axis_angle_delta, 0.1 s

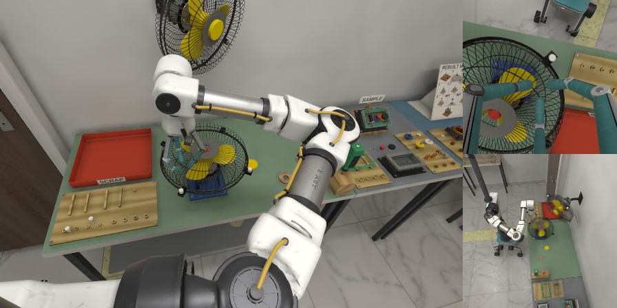R 459 -84 1040, 1 1 -100, 18 98 2, 24, tips 0 -19 199, 15 9 199, -16 9 200. Base. Camera -39 -154 1601, 69 -10 -72, -9 -99 6

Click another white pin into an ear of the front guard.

position: -1.0 6.9 -2.9; rotation: 0.01 0.01 1.00 5.5; gripper: 2.4; thumb: 0.0 0.0 0.0; index: 0.0 0.0 0.0; middle: 0.0 0.0 0.0
base: 0.0 0.0 0.0
